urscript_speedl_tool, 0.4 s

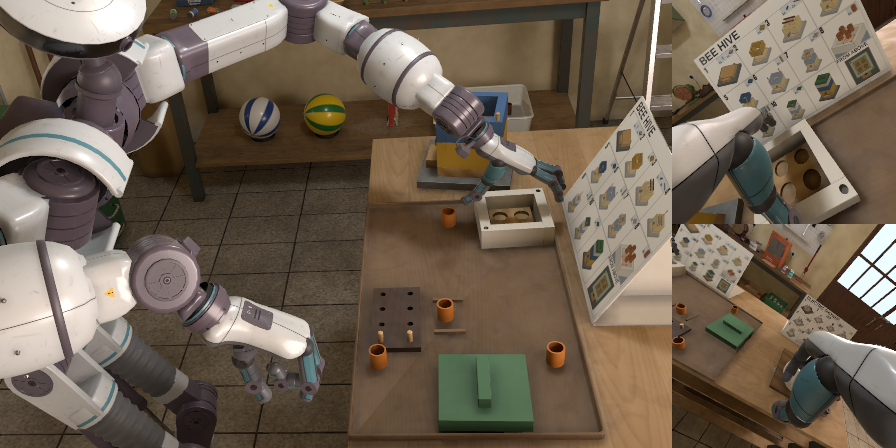R -149 773 732, -1 100 0, 100 1 -9, 21, tips 21 29 153, 23 86 155, 9 55 93. L 289 986 1440, -1 100 0, -100 -1 5, 119, tips 21 41 133, 30 -156 134, 6 -157 134. Base. Camera 1054, -6 57 82, 99 10 0

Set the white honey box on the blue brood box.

speedl(in_tool([0.000, 0.000, 0.000, 0.00, 0.00, 0.00]), a=5) # right
rq_move(211) # right
set_thumb([0.000, 0.000, 0.000]) # right
set_index([0.000, 0.000, 0.000]) # right
set_middle([0.000, 0.000, 0.000]) # right
speedl(in_tool([0.000, 0.001, 0.048, 0.00, 0.00, 0.00]), a=5) # left
rq_move(0) # left
set_thumb([0.000, 0.002, -0.004]) # left
set_index([0.000, -0.003, 0.000]) # left
set_middle([0.000, 0.000, 0.000]) # left
set_base([0.000, 0.000, 0.000])
